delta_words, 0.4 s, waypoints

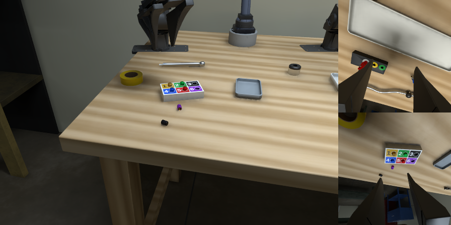R -17 211 637, 21 89 -40, 88 1 47, 45. L 549 219 586, -5 100 -7, 100 5 -5, 75. Camera 331, -1 54 84, 100 1 0

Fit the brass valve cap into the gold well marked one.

done
